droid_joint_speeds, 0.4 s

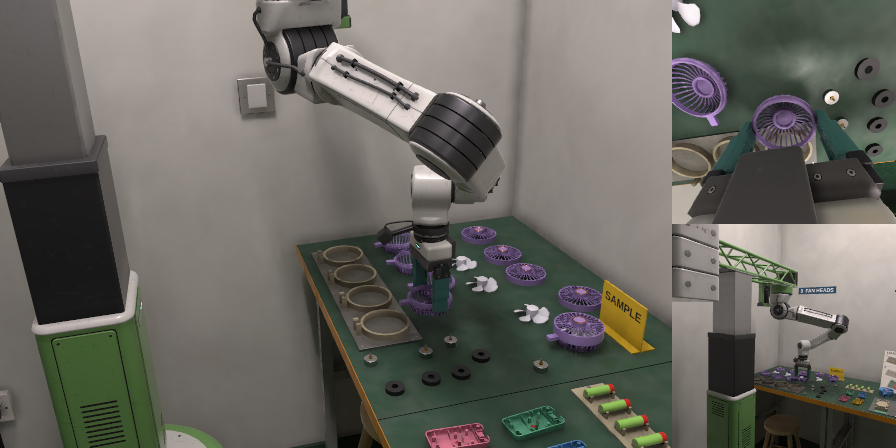R joints 73 83 -132 129 -126 64 -114, 544 -64 68, 0 0 -100, 2 -100 0, 87. Torso joints 529. Base. Camera 129 -1095 672, 20 90 -38, 97 -24 -4

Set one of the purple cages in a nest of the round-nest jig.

[0.28, -0.08, -0.33, 0.37, -0.47, 0.13, 0.28, 0.12, -0.001, 0.000, 0.000, 0.000]
